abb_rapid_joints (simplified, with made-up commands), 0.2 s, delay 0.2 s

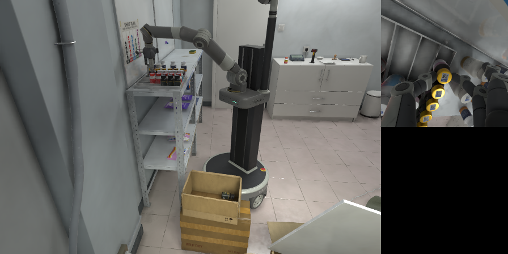R joints 8 42 -61 64 -9 99 22, 501 -475 1179, -14 -25 -96, -36 -89 29, 31, tips 0 -29 176, 30 95 177, 0 25 178, -30 94 176. Torso joints 743. Base. Camera 1325 1140 1577, -52 -72 -46, -80 60 -3
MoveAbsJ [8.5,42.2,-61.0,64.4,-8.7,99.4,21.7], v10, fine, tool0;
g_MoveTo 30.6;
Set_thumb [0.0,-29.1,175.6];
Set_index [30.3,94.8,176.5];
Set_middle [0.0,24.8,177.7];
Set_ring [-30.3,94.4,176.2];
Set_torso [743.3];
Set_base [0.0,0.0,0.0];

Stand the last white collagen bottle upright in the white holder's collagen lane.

MoveAbsJ [10.8,40.6,-59.5,65.9,-5.7,98.6,20.0], v50, fine, tool0;
g_MoveTo 16.0;
Set_thumb [0.0,-22.0,173.1];
Set_index [30.3,94.7,176.6];
Set_middle [0.0,13.7,174.2];
Set_ring [-30.3,94.9,176.4];
Set_base [0.0,0.2,0.0];
